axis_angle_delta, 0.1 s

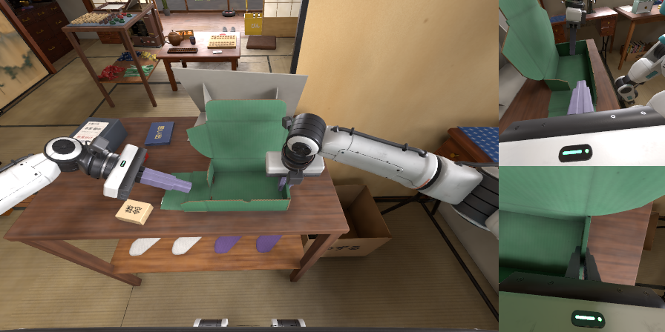R 482 -103 783, 23 0 -97, 1 -100 0, 9. L 442 169 837, 1 -87 -50, -100 -2 2, 0. Base. Head 0 50. Camera 147 0 1276, 64 0 -77, 0 -100 0

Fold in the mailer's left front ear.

right position: 0.0 0.0 0.0; rotation: -0.94 -0.09 0.34 0.2; gripper: 0.6
left position: -4.0 1.3 -0.4; rotation: -0.55 0.39 -0.74 0.5; gripper: 0.0
base: 0.0 0.0 0.0
head: -0.2 -0.1
